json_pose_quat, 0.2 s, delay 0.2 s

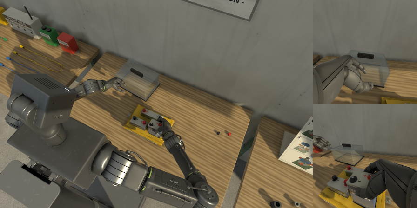R 402 -172 121, -2 72 -70, 100 5 2, 41, tips 12 13 105, 17 67 105, 3 67 105, -10 66 102, -24 65 92. L 510 92 167, 25 -65 -72, -93 -36 0, 16, tips 13 -19 105, 13 -59 106, 5 -37 62, -8 -34 55, -18 -33 50. Base. Camera -30 -397 1187, 45 23 -86, 46 -89 0
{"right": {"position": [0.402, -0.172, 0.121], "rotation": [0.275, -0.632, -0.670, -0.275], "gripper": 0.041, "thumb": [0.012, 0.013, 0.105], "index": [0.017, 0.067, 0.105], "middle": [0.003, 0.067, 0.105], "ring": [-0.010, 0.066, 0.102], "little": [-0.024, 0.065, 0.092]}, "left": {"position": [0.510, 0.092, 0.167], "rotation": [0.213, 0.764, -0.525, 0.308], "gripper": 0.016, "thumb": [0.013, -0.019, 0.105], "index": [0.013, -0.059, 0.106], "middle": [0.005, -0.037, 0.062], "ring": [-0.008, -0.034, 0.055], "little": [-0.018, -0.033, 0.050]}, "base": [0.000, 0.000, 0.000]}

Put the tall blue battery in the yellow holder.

{"right": {"position": [0.403, -0.172, 0.111], "gripper": 0.027, "thumb": [0.016, 0.044, 0.096], "index": [0.016, 0.051, 0.102], "middle": [0.004, 0.057, 0.102], "ring": [-0.010, 0.062, 0.101], "little": [-0.024, 0.064, 0.092]}, "left": {"thumb": [0.013, -0.020, 0.105], "middle": [0.005, -0.037, 0.061], "little": [-0.017, -0.033, 0.050]}}
